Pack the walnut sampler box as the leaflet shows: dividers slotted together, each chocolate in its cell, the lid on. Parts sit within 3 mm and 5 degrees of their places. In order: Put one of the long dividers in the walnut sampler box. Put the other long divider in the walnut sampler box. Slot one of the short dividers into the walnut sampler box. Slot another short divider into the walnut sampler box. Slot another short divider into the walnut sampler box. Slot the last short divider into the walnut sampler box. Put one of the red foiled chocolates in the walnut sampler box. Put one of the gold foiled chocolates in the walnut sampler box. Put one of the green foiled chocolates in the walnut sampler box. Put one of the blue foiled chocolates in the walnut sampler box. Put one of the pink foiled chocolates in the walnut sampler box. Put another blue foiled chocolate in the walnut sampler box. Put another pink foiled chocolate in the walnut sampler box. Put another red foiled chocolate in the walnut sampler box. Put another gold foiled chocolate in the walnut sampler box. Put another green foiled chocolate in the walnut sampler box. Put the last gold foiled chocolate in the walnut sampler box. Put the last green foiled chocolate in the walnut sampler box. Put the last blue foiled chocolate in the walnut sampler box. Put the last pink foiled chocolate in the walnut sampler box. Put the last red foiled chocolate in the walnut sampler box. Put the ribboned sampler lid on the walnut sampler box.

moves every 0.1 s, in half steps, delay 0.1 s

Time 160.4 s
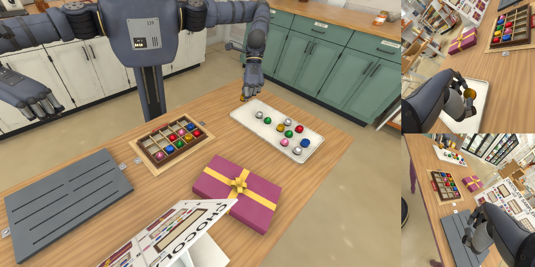C546 R408581344500600500598500481000t517535607i518558608m507543574r490540566l479539560e330559396 L549610414500600500506500600013t518473606i517434608m506456566r490459560l478459554e576555514

L409498439
L409500439e509518380
L409500437e499518374
L409498439e489520374
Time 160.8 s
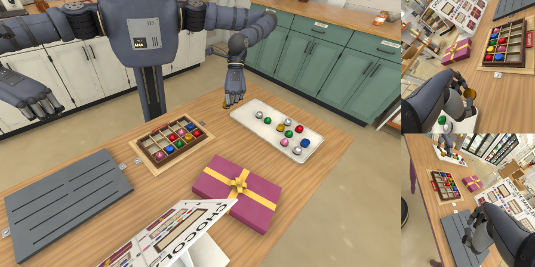C546 R408581344500600500598500481000t517535607i518558608m507543574r490540566l479539560e330559396 L530610401500600500506500600013t518473606i517434608m506456566r490459560l478459554e579560490

L409500439e477520374
L409498439498500500500e467518378
L409500441e457516382
L409500441e449508386
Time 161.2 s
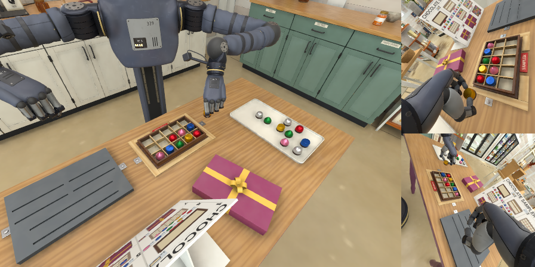C546 R408580344500600500598500481000t517535607i518558608m507543574r490540566l479539560e330559396 L510609387500600500506500600013t518473606i517434608m506456566r490459560l478459554e575564463

L409500439
L409498439
L411500441
L416512443
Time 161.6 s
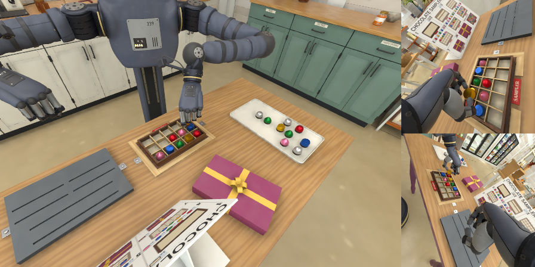C546 R408581344500600500598500481000t517535607i518558608m507543574r490540566l479539560e330559396 L491610374500600500506500600013t518473606i517434608m506456566r490459560l478459554e563566440

L426526451e433514437
L446532464e452514458
L470530480
L488520492
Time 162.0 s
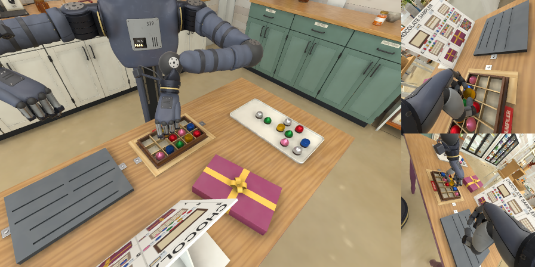C546 R408581344500600500598500481000t517535607i518558608m507543574r490540566l479539560e330559396 L475614364500600500506500600013t518473606i517434608m506456566r490459560l478459554e549569426

hold
hold
hold
hold
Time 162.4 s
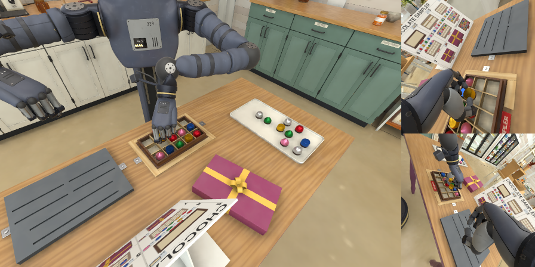C546 R408581344500600500598500481000t517535607i518558608m507543574r490540566l479539560e330559396 L474616363500600500506500600013t518473606i517434608m506456566r490459560l478459554e547571425

L502510502
L502520502
L502526502
L502524502
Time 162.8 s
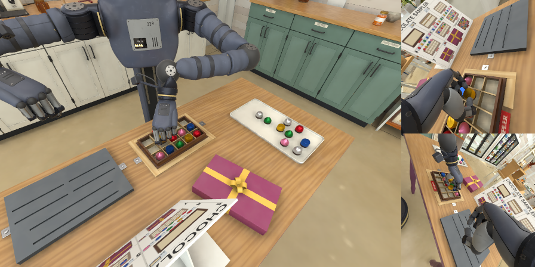C546 R408581344500600500598500481000t517535607i518558608m507543574r490540566l479539560e330559396 L474619363500600500506500600013t518473606i517434608m506456566r490459560l478459554e548572425

L502522502
L500518500t499499499r500499499
L500512500500500502500i500501500r500499500
Lt500501500i500499500r500501500
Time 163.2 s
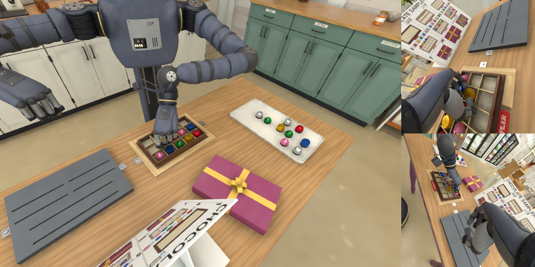C546 R408581344500600500598500481000t517535607i518558608m507543574r490540566l479539560e330559396 L474624363500600500506500600013t517473606i517434608m506456566r490459559l478459554e548575426

Lt500503500i500498500r500501500
Lt500504501i500496500
L500500500t500503500i500496500m500500503r500500502l500500502
Lm500500505r500500504
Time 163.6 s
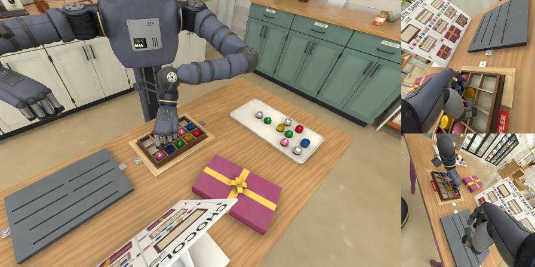C546 R408581344500600500598500481000t517535607i518558608m507543574r490540566l479539560e330559396 L474624363499600500506500600018t517476607i517431608m506456566r490460559l478459554e548575426

Lm500500506r500500504
Lm500500505r500499503l500500502
Lr500500502
Lr500500502l500500502
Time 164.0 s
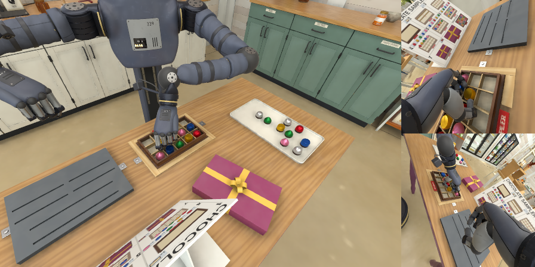C546 R408581344500600500598500481000t517535607i518558608m507543574r490540566l479539560e330559396 L474624363499600500506500600019t517477606i517429608m506457573r490459564l478459556e548575426

hold
Lr500500501
L500498500l501502502
L500488500
L500474500l500501501
L500466500
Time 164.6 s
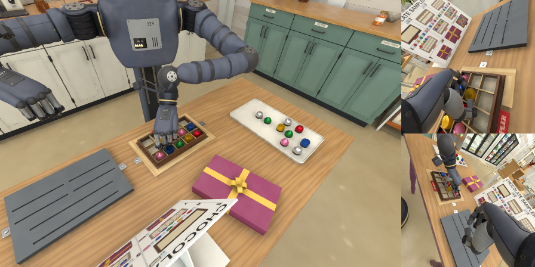C546 R408581344500600500598500481000t517535607i518558608m507543574r490540566l479539560e330559396 L474622363499600500506500600019t517477606i517429608m506457574r490460566l479461559e548575426

L500462500
L500464502e502476496
L500470502l501500500e502474496
L500484500e502484498
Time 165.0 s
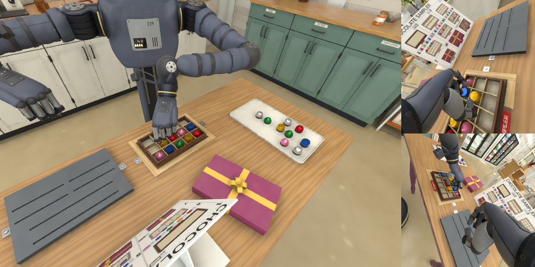C546 R408581344500600500598500481000t517535607i518558608m507543574r490540566l479539560e330559396 L474615363499600500506500600019t517477606i517429608m506457574r490460566l478461559e548571425

Le498498498
hold
hold
Li499499500
